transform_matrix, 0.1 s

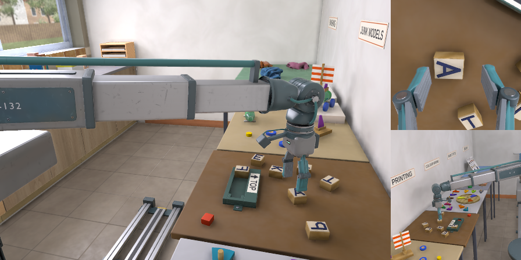R 717 393 743, -1 0 -100, -45 89 1, 60. Camera 664 -314 1152, -26 89 -36, 96 27 -4
matrix: -0.893 -0.449 -0.007 0.717 -0.449 0.893 0.005 0.393 0.004 0.007 -1.000 0.743; gripper: 0.060

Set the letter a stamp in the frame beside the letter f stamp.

matrix: -0.927 -0.376 0.006 0.727 -0.376 0.927 0.001 0.387 -0.006 -0.001 -1.000 0.731
